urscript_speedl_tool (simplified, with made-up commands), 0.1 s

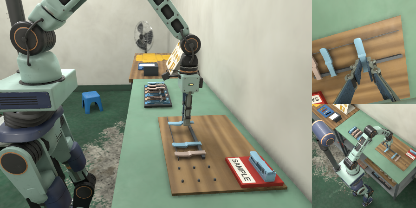R 115 374 770, 0 100 0, -7 0 100, 17. Base. Camera 435, 0 38 93, 100 0 0

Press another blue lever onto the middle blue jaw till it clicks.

speedl(in_tool([0.035, 0.212, -0.063, 0.00, 0.00, 0.00]), a=5)
rq_move(255)
set_base([0.000, 0.000, 0.00])
